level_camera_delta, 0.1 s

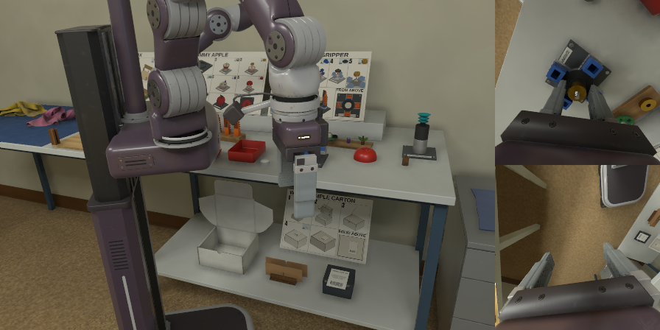R 60 277 532, 0 100 0, -14 0 99, 94. L 201 473 1330, 0 100 0, -5 0 100, 43. Base. Camera 557, -2 39 92, 100 5 0

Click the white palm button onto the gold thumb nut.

R500500500500500500500 L481487498500508500505 B500500500
